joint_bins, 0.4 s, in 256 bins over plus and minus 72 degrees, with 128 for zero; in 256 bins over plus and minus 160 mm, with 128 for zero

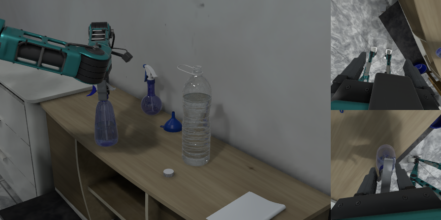R joints 35 65 -33 91 70 -94 -82, 432 -444 182, 0 0 -100, -99 -11 0, 45. L joints 92 8 -82 78 -90 99 -110, 473 -15 325, 0 0 -100, 0 -100 0, 94. Torso joints 168. Camera -956 -847 724, 91 13 -39, 14 -99 -1

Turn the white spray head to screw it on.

128 128 128 128 128 128 128 0 128 128 128 128 128 128 128 255 128
